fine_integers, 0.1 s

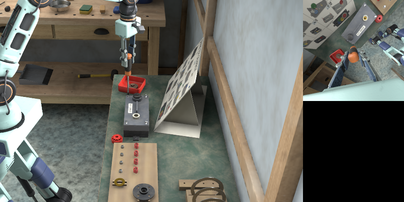R 400 390 249, -1 -1 -100, -38 -92 1, 32. Base. Camera 799 -1054 1051, -16 81 -56, 98 22 3
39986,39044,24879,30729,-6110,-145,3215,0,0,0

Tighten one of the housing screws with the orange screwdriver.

39939,38895,24873,31353,1517,-137,2258,-6,16,5
